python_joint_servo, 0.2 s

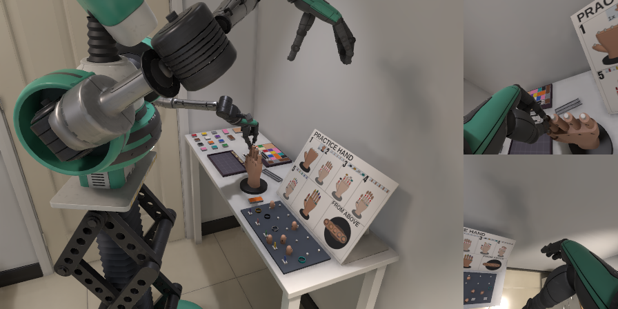R joints 123 16 -83 79 -96 95 -118, 491 14 630, 0 0 -100, 100 0 0, 96, tips 15 -12 123, 21 106 124, 4 106 125, -13 107 122, -28 104 102. L joints -34 48 20 125 11 -71 69, 358 467 189, 12 7 -99, -67 -73 -13, 0, tips 15 -37 124, 17 -58 126, 7 -45 62, -10 -43 56, -22 -42 51. Torso joints 377. Base. Camera 336 -772 792, -4 88 -47, 100 5 1
right.servo_j([2.151, 0.287, -1.444, 1.377, -1.670, 1.658, -2.062])
right.gripper.move(0.096)
right.move_thumb(0.015, -0.012, 0.123)
right.move_index(0.021, 0.106, 0.124)
right.move_middle(0.004, 0.106, 0.125)
right.move_ring(-0.013, 0.107, 0.122)
right.move_little(-0.028, 0.104, 0.102)
left.servo_j([-0.597, 0.841, 0.352, 2.189, 0.188, -1.236, 1.197])
left.gripper.move(0.000)
left.move_thumb(0.015, -0.037, 0.124)
left.move_index(0.017, -0.058, 0.126)
left.move_middle(0.007, -0.045, 0.062)
left.move_ring(-0.010, -0.043, 0.056)
left.move_little(-0.022, -0.042, 0.051)
torso.move(0.377)
base.move(0.000, 0.000, 0.000)

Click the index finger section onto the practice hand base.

right.servo_j([2.153, 0.285, -1.443, 1.371, -1.669, 1.659, -2.065])
left.servo_j([-0.599, 0.849, 0.342, 2.180, 0.182, -1.225, 1.210])
left.move_thumb(0.016, -0.046, 0.121)
left.move_index(0.018, -0.050, 0.123)
left.move_middle(0.006, -0.045, 0.063)
left.move_little(-0.021, -0.041, 0.051)
torso.move(0.376)
